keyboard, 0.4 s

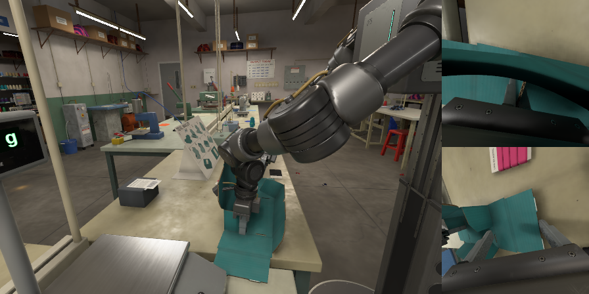R 168 408 906, -39 82 -43, 22 54 81, 96. L 56 438 566, -6 100 2, 29 0 96, 2. Base. Camera 454, -1 28 96, 100 3 0

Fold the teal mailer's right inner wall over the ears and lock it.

R> r2 w1 k1 x1 L> x2
